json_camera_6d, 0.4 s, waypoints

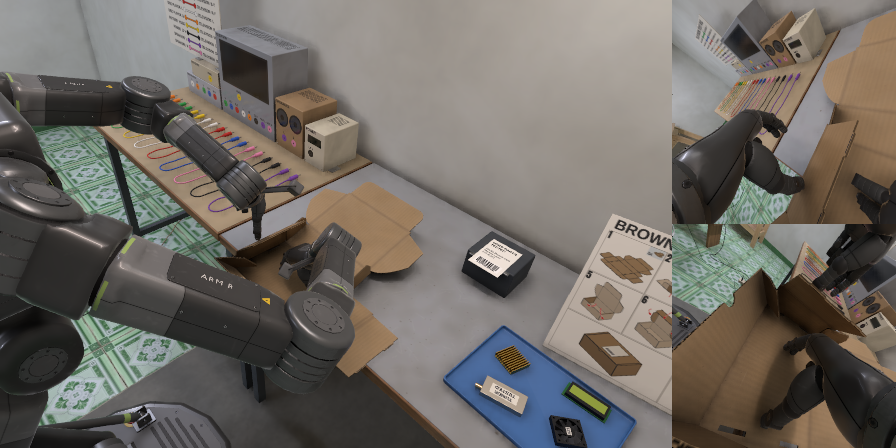R -84 139 1020, -6 77 64, -59 -55 59, 96, tips 15 -13 122, 24 106 124, 6 107 125, -10 40 66, -22 39 60. L -183 -8 1046, -6 71 70, 11 70 -70, 74, tips 17 -2 124, 24 -91 125, 6 -91 125, -10 -41 66, -21 -39 59. Base. Camera 1555, 6 -79 -61
{"right": {"position": [-0.084, 0.139, 1.020], "rotation": [-0.804, 0.341, -0.486, -0.591, -0.546, 0.594], "gripper": 0.096, "thumb": [0.015, -0.013, 0.122], "index": [0.024, 0.106, 0.124], "middle": [0.006, 0.107, 0.125], "ring": [-0.010, 0.040, 0.066], "little": [-0.022, 0.039, 0.060]}, "left": {"position": [-0.183, -0.008, 1.046], "rotation": [0.992, -0.032, 0.119, 0.107, 0.704, -0.702], "gripper": 0.074, "thumb": [0.017, -0.002, 0.124], "index": [0.024, -0.091, 0.125], "middle": [0.006, -0.091, 0.125], "ring": [-0.010, -0.041, 0.066], "little": [-0.021, -0.039, 0.059]}, "base": [0.000, 0.000, 0.000]}

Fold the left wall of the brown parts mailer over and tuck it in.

{"right": {"position": [-0.085, 0.154, 1.025], "rotation": [-0.802, 0.332, -0.495, -0.593, -0.533, 0.604], "gripper": 0.089, "thumb": [0.015, -0.007, 0.123], "index": [0.023, 0.106, 0.124], "middle": [0.006, 0.097, 0.127], "ring": [-0.010, 0.039, 0.065], "little": [-0.021, 0.039, 0.060]}, "left": {"position": [-0.235, -0.056, 1.091], "rotation": [0.993, -0.024, 0.117, 0.111, 0.554, -0.825], "gripper": 0.073, "thumb": [0.016, -0.003, 0.124], "index": [0.024, -0.090, 0.125], "middle": [0.006, -0.091, 0.125], "ring": [-0.010, -0.040, 0.065], "little": [-0.021, -0.039, 0.059]}, "base": [0.000, 0.000, 0.000]}
